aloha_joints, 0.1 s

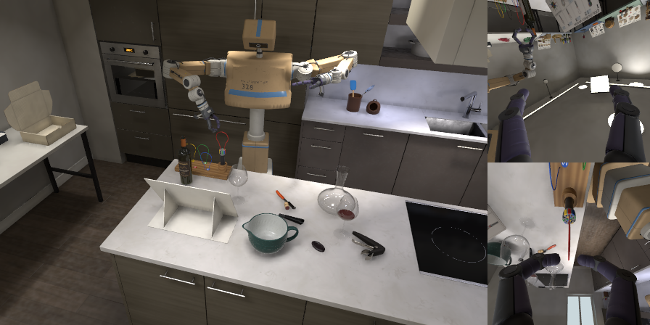R joints 105 55 -107 112 -53 18 -16, 390 -210 299, 9 51 -86, -98 19 2, 24, tips 0 -20 130, 0 20 131. L joints 55 113 -58 142 9 22 -5, 329 247 559, 57 -82 -7, 81 54 20, 126, tips 0 75 146, 0 -74 147. Torso joints 745. Base. Camera 2128 50 1190, -84 -5 -53, -7 100 2
[0.968, 1.976, -1.006, 2.480, 0.160, 0.391, -0.080, 1.00, 0.000, 0.075, 0.146, 0.000, -0.074, 0.147, 1.833, 0.952, -1.865, 1.950, -0.925, 0.307, -0.282, 0.19, 0.000, -0.020, 0.130, 0.000, 0.020, 0.131, 0.745, 0.000, 0.000, 0.000]

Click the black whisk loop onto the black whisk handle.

[0.968, 1.976, -1.005, 2.480, 0.160, 0.390, -0.080, 1.00, 0.000, 0.075, 0.146, 0.000, -0.074, 0.147, 1.877, 1.007, -1.861, 1.937, -0.978, 0.369, -0.333, 0.19, 0.000, -0.020, 0.130, 0.000, 0.020, 0.131, 0.745, 0.000, 0.000, 0.000]
